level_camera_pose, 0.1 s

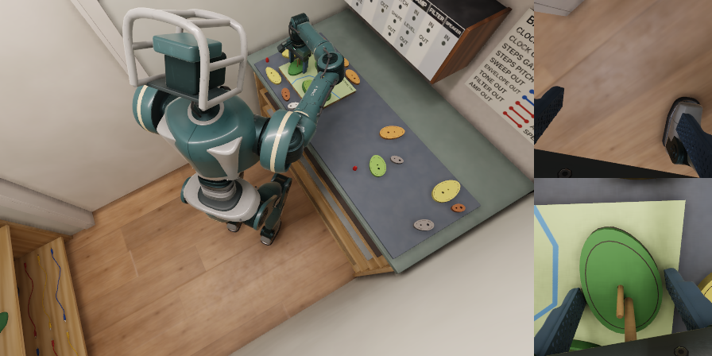R 65 934 941, 0 100 0, -64 0 77, 78. L -510 1433 694, 0 100 1, 93 1 -36, 110. Base. Camera 1773, -8 92 38, 100 8 0
R516733485500600500436500577078 L373858423500600501593501464110 B500500500

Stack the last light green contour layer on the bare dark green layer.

R516731485
